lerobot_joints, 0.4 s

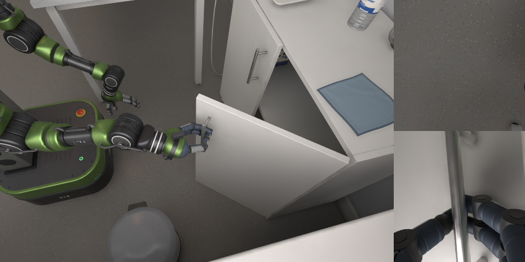R joints 19 5 102 -14 -35 -90, 688 -368 681, 89 24 -38, -26 97 0, 0, tips 0 -1 143, 12 3 145, -12 2 145. L joints -25 2 67 11 -94 23, 384 71 304, 22 0 -97, -97 0 -22, 126, tips 0 75 145, 12 -74 147, -12 -74 147. Torso joints 329. Camera 571 -687 1304, 12 47 -87, 97 -24 1
{"right_j1.pos": 18.8, "right_j2.pos": 5.2, "right_j3.pos": 102.1, "right_j4.pos": -14.1, "right_j5.pos": -35.1, "right_j6.pos": -90.5, "right_grip.pos": 0, "right_thumb_x.pos": 0.0, "right_thumb_y.pos": -0.6, "right_thumb_z.pos": 142.5, "right_index_x.pos": 11.5, "right_index_y.pos": 2.7, "right_index_z.pos": 145.2, "right_middle_x.pos": -11.5, "right_middle_y.pos": 2.4, "right_middle_z.pos": 145.0, "left_j1.pos": -25.0, "left_j2.pos": 1.8, "left_j3.pos": 67.0, "left_j4.pos": 11.1, "left_j5.pos": -93.5, "left_j6.pos": 23.2, "left_grip.pos": 100, "left_thumb_x.pos": 0.0, "left_thumb_y.pos": 75.2, "left_thumb_z.pos": 145.4, "left_index_x.pos": 11.5, "left_index_y.pos": -74.1, "left_index_z.pos": 146.5, "left_middle_x.pos": -11.5, "left_middle_y.pos": -74.1, "left_middle_z.pos": 146.5, "t1.pos": 328.8}

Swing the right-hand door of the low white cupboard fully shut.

{"right_j1.pos": 5.8, "right_j2.pos": 13.8, "right_j3.pos": 91.2, "right_j4.pos": -36.8, "right_j5.pos": -39.2, "right_j6.pos": -67.2, "right_grip.pos": 0, "right_thumb_x.pos": 0.0, "right_thumb_y.pos": 19.0, "right_thumb_z.pos": 129.7, "right_index_x.pos": 11.5, "right_index_y.pos": -14.1, "right_index_z.pos": 135.9, "right_middle_x.pos": -11.5, "right_middle_y.pos": -13.3, "right_middle_z.pos": 136.1, "left_j1.pos": -25.0, "left_j2.pos": 1.8, "left_j3.pos": 67.0, "left_j4.pos": 11.1, "left_j5.pos": -93.5, "left_j6.pos": 23.2, "left_grip.pos": 100, "left_thumb_x.pos": 0.0, "left_thumb_y.pos": 75.2, "left_thumb_z.pos": 145.4, "left_index_x.pos": 11.5, "left_index_y.pos": -74.1, "left_index_z.pos": 146.5, "left_middle_x.pos": -11.5, "left_middle_y.pos": -74.1, "left_middle_z.pos": 146.5, "t1.pos": 328.8}
